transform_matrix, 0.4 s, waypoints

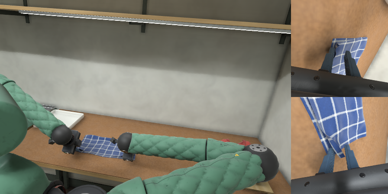R 607 -276 30, 66 -3 -75, 75 -4 66, 25. L 604 19 31, 66 -3 -75, 75 -4 66, 25. Base. Camera -256 -395 680, 93 7 -35, 11 -99 7
right matrix: 0.046 0.752 0.657 0.607 0.999 -0.038 -0.027 -0.276 0.005 0.658 -0.753 0.030; gripper: 0.025
left matrix: 0.049 0.752 0.658 0.604 0.999 -0.036 -0.034 0.019 -0.002 0.658 -0.753 0.031; gripper: 0.025
base: 0.000 0.000 0.000

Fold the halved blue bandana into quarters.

right matrix: 0.046 0.904 0.425 0.561 0.999 -0.041 -0.021 -0.274 -0.001 0.426 -0.905 0.041
left matrix: 0.049 0.906 0.421 0.562 0.999 -0.044 -0.022 0.023 -0.001 0.422 -0.907 0.042
